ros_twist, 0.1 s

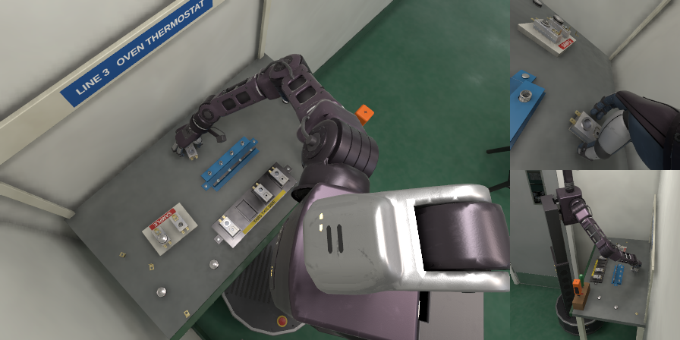R 425 -300 842, 0 -1 -100, 77 63 0, 49, tips 13 8 104, 20 70 105, 6 70 105, -8 34 55, -18 33 50. Base. Camera 186 53 1824, 1 -32 -95, -97 -23 6

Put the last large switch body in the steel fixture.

twist: {linear: {x: 0.001, y: 0.003, z: -0.006}, angular: {x: 0.00, y: 0.00, z: 0.00}}
gripper: {position: 0.049}
thumb: {thumb_x: 0.000, thumb_y: 0.000, thumb_z: 0.000}
index: {index_x: 0.000, index_y: 0.000, index_z: 0.000}
middle: {middle_x: 0.000, middle_y: 0.000, middle_z: 0.000}
ring: {ring_x: 0.000, ring_y: 0.000, ring_z: 0.000}
little: {little_x: 0.000, little_y: 0.000, little_z: 0.000}
cmd_vel: {linear: {x: 0.000, y: 0.000}, angular: {z: 0.00}}
